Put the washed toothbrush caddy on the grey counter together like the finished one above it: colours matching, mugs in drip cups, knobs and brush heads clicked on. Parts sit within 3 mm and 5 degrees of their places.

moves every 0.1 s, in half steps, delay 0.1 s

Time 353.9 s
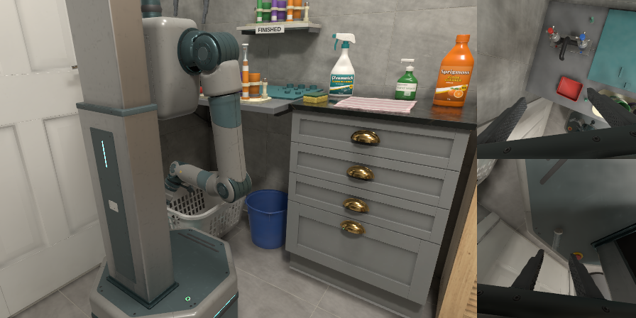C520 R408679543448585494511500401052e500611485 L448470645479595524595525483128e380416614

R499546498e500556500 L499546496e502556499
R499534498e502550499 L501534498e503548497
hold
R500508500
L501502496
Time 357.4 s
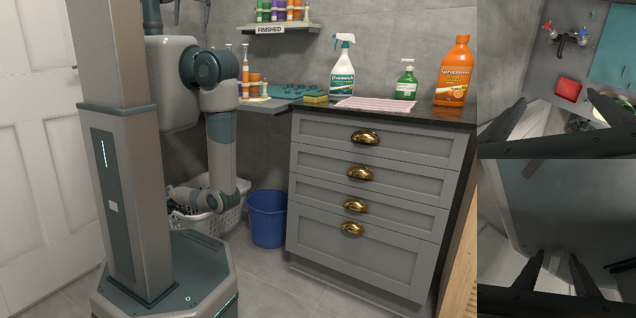C520 R400705542447585494512500401047e491622488 L448479645479595524595525483128e380426613

hold
hold
R500496500
R500488500
R506474500
R513458500
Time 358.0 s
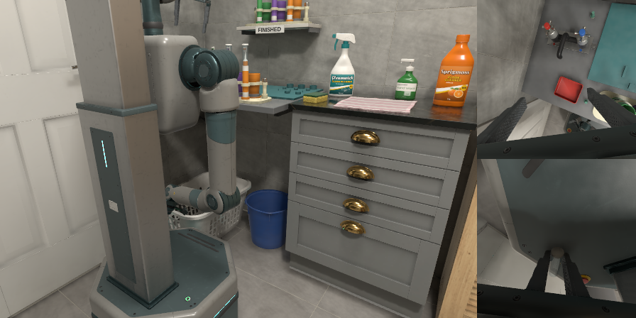C520 R400705542447585493512500401025e491622487 L448479645479595524595525483128e380426613

R525442501e538498493
R540426502
R545424503
R539436503
R523456501
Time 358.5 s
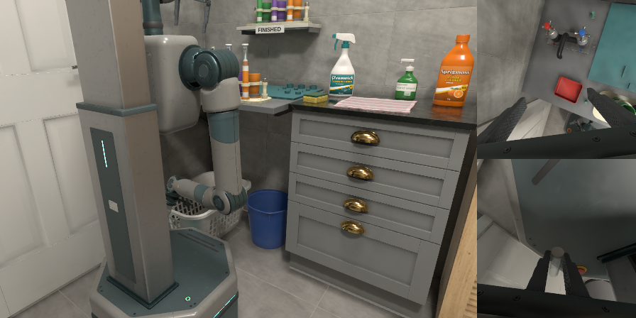C520 R406692543447585494512500401025e499622485 L449479645479595524595525483128e380426613

R513476500
hold
hold
hold
hold
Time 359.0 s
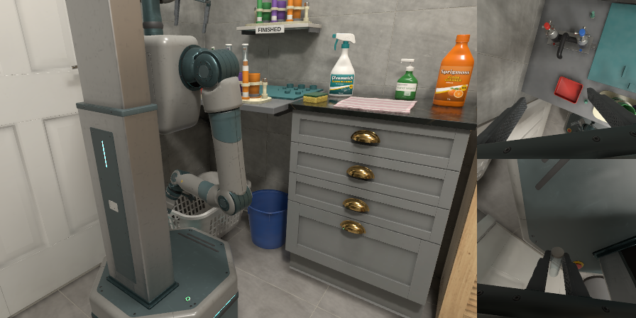C520 R408688543447585493512500401025e501622485 L448479645479595524595525483128e380426613

R500496500 L499494498
R500486500e501488502 L499484498e502488501
R500472500e501474502 L499470496e502474501
R500456500e501458502 L501454496e502458501
R499442498e502448499 L501440496e502448499
R499432498e502444499 L501430496e504442499
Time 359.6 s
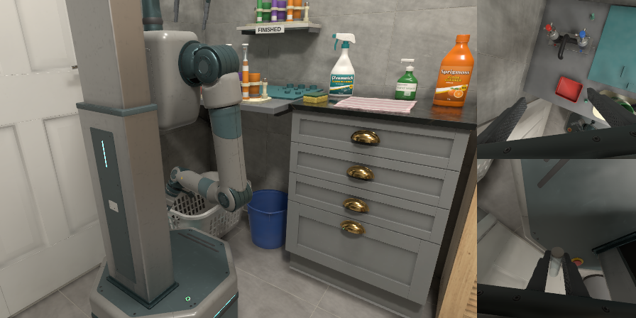C520 R408682543447585494512500401025e501617485 L448473645479595524595525484128e380421613

R499434498e502442499 L501432496e504442499
R499438498e500442500 L501438496e502442501
R499442498e500442500 L501442498e502442501
R500442500e500442500 L499442498e502442501
R500442500e500442500 L499442498e502444501
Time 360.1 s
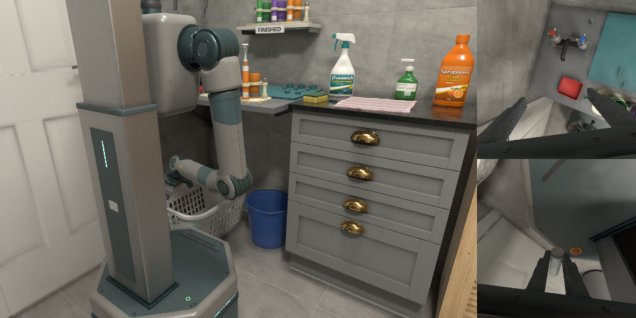C520 R408670543447585494512500401025e501605485 L448461645479595524595525483128e380409613

R500440500e502442499 L499438496e502444501
R499442498e502442499 L501440496e502444501
R501442498e502442499 L501440498e502444501
R501442498e502442499 L501442498e502444501
R502444499e500442500 L501442498e502444501
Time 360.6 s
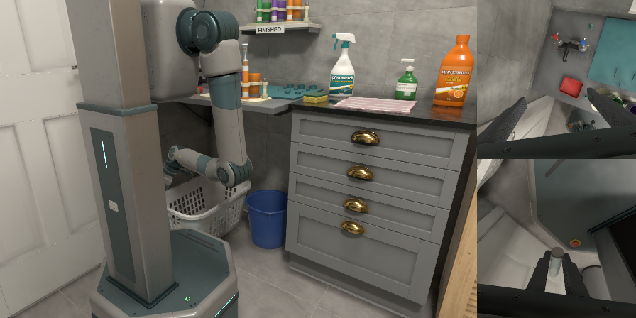C520 R408659543447585494512500401025e501594485 L448450645479595524595525483128e380398613

R500446500e501442502 L501446496e501444502
R500456500e499444502 L499456496e499446504
R499470498e501460502 L499470496e499462504
hold
hold
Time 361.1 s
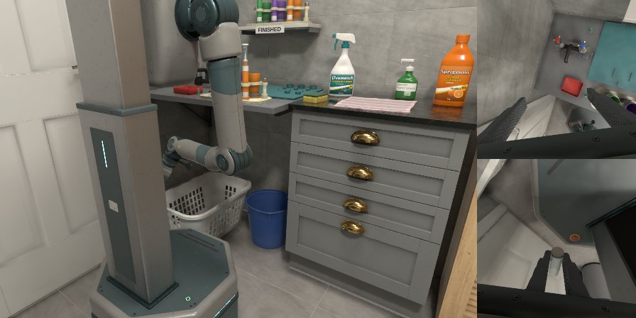C520 R408651543447585493512500401025e501585485 L448442645479595524595525483128e380390613

R500496500
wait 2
R501498498502500499500
R517498495506496500500
R537498491515492500500
R567500486523486501500
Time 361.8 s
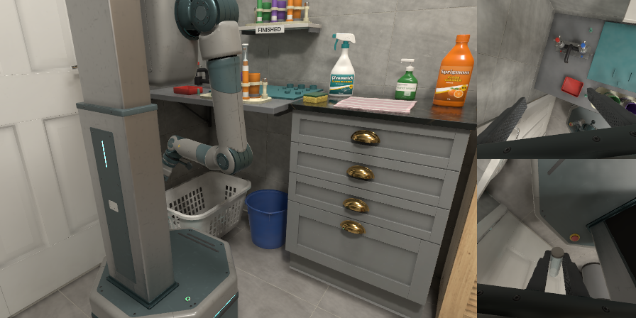C520 R409651543447585494513501401025e503584484 L448442645479595524595525483128e380389613

R590500481532482501500
R608500475538478501500e616470441
R617498472542476500500e627460436
R623496471544474501500e631450435
R625494470544474501500e631442435
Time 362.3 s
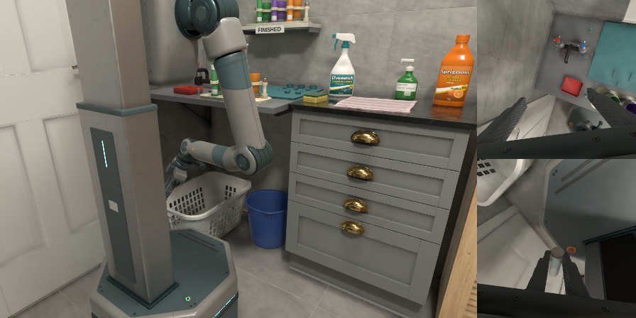C520 R425651539447585505524521405025e519580476 L448442645479595524595525483128e380389613

R624492466544472501500e630434439
R623488464542472500500e628426446
R622480461542470500500e625416449
R618472455542470500500e622408454
R614460448539468503500
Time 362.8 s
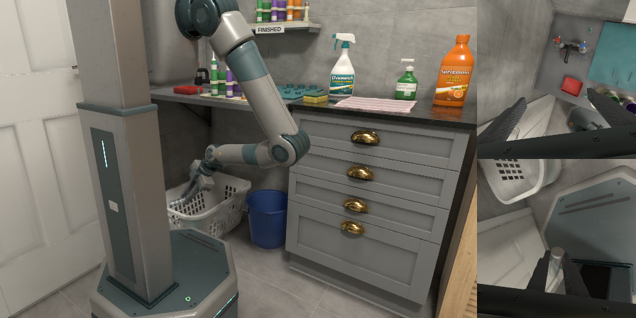C520 R450649533445581520541547422025e544567464 L449442645479595524595525483128e380389613

R609448439537466503500
R600430432533464506500
R587416423531462507500e618364489
R570400420526462511500e610360504
R552388417521464513500e601360515
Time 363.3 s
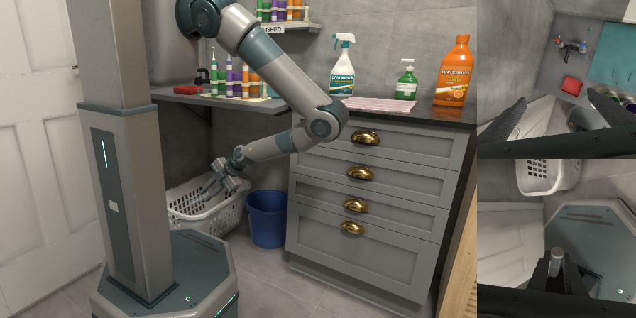C520 R471639521437574525555565448025e568545457 L449442645479595524595525484128e380389613

R531378417513466515500e586368520
R515370420509468516500e565380501
R502362426506468519500e542394474
R497356434505468522500e526406456
R496350445503468524500e516414451
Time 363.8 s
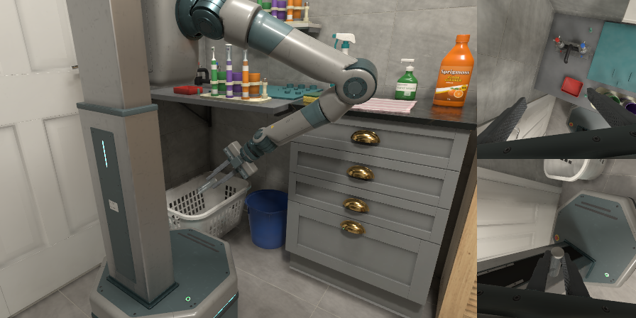C520 R479613504425564516558575469025e585516454 L449442645479595524595525483128e380389613

R497346455502468527500e513418454
R505344469501470529500
R514342483501470529500
R523344499501472529500
R531348513502474529500
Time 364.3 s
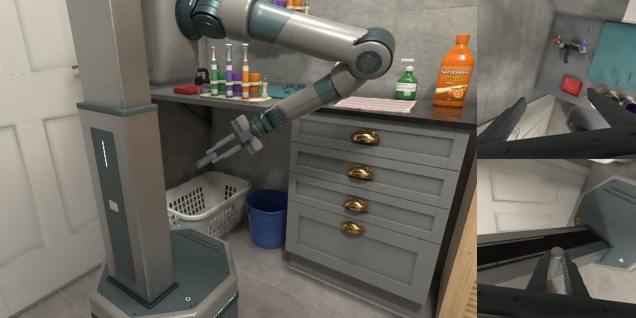C520 R481583498414551501550585481025e586500445 L449442645479595524595525484128e380389613

R538352528502474529500
R545356538504476528500
R548362548510478524500
R553368557515482521500
R555374563520484517500e516468531
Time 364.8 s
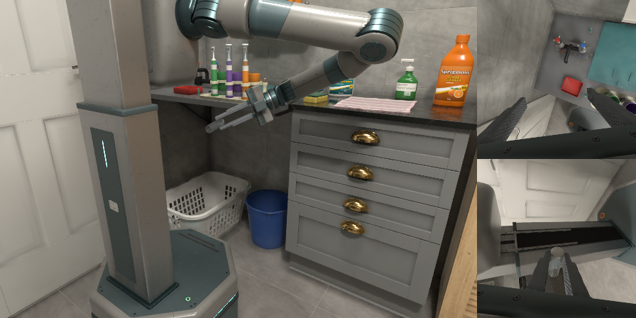C520 R488558503408537490538592490025e588494445 L449442645479595524595525484128e380389613

R558378568521484514500e518470538
R562384573524486511500
R566388578530486508500
R567392582535486504500
R565394583540488500500
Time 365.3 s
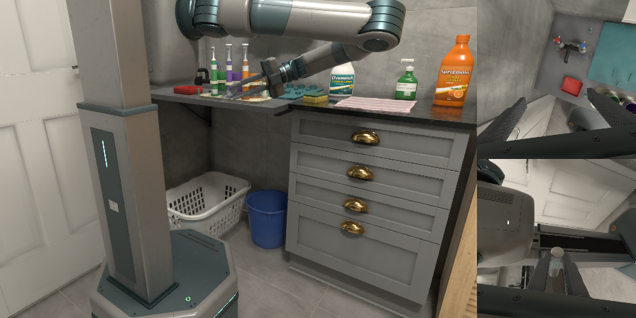C520 R500535517406531486530595508025e590488450 L449442645479595524595525483128e380389613

R555394577543488497500
R543396573544488495500
R526396565548490492500
R512398561547490490500
R499398557549492489500e511460536
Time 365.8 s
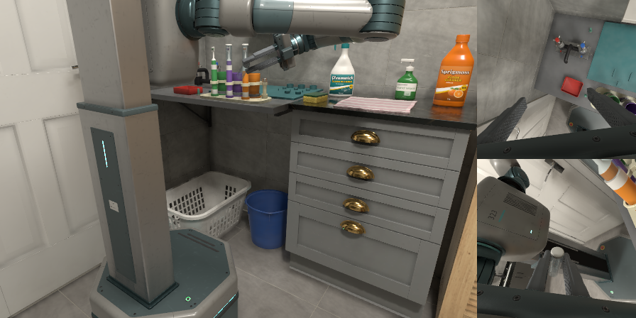C520 R511515532408537488531588537025e593483458 L449442645479595524595525484128e380389613

R491404553547492490500
R489430539536494493500
R492460521
R495482510
hold
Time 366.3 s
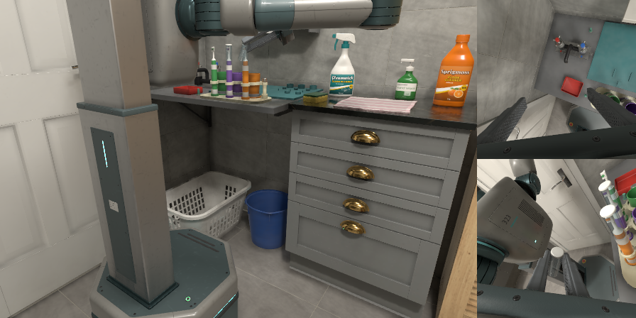C520 R511499542411545495533572561025e594477464 L449442645479595524595525484128e380389613

hold
R498498499
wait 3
R495498497
hold
hold
